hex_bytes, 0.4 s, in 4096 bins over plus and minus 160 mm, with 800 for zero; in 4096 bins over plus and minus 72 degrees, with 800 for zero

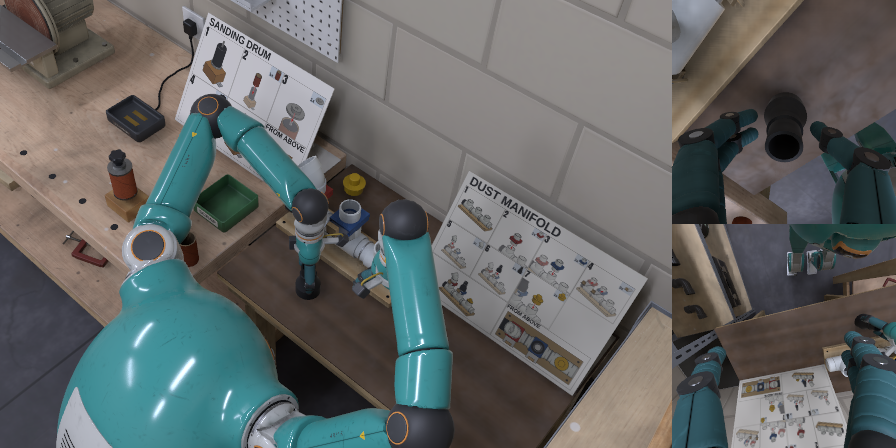R 139 1140 772, 0 100 0, -62 0 78, 126, tips 0 -75 146, 12 74 147, -12 74 147. L -4 1420 1054, 0 100 3, 7 3 -100, 58, tips 0 38 145, 12 -37 147, -12 -37 147. Base. Camera 1478, 3 76 65, 100 -4 0

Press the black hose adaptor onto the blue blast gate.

80080080080080080000080080080080080080080080080080C8017F78008008009E98007C57FB80084580080083E7FF800800800
